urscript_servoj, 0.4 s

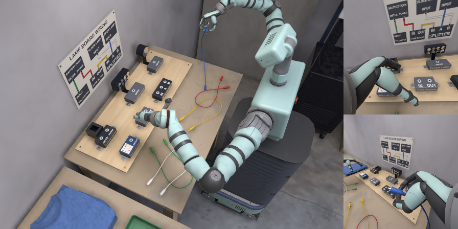R joints 78 87 -35 112 136 -70 68, 451 -172 1216, -17 64 -75, 96 27 1, 2, tips 14 27 90, 16 46 93, 5 38 52. L joints 35 95 -15 116 94 -61 94, 517 331 1081, 23 -52 -82, -91 -41 0, 81, tips 13 10 103, 18 -89 104, 3 -89 105. Torso joints 231. Base. Camera 91 931 2120, 26 -51 -82, -89 -45 0
servoj([1.3540, 1.5238, -0.6167, 1.9612, 2.3806, -1.2250, 1.1906]) # right
rq_move(249) # right
set_thumb([0.014, 0.027, 0.090]) # right
set_index([0.016, 0.046, 0.093]) # right
set_middle([0.005, 0.038, 0.052]) # right
servoj([0.6077, 1.6508, -0.2647, 2.0253, 1.6480, -1.0613, 1.6423]) # left
rq_move(0) # left
set_thumb([0.013, 0.010, 0.103]) # left
set_index([0.018, -0.089, 0.104]) # left
set_middle([0.003, -0.089, 0.105]) # left
set_torso([0.231])
set_base([0.000, 0.000, 0.0000])

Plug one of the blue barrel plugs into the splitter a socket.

servoj([1.5026, 1.3112, -0.7344, 1.7866, 2.1900, -1.4166, 1.1136]) # right
rq_move(255) # right
set_thumb([0.020, 0.054, 0.072]) # right
set_index([0.022, 0.022, 0.070]) # right
set_middle([0.005, 0.038, 0.051]) # right
servoj([0.6040, 1.6547, -0.2617, 2.0276, 1.6492, -1.0577, 1.6423]) # left
set_base([0.000, 0.000, -0.0002])
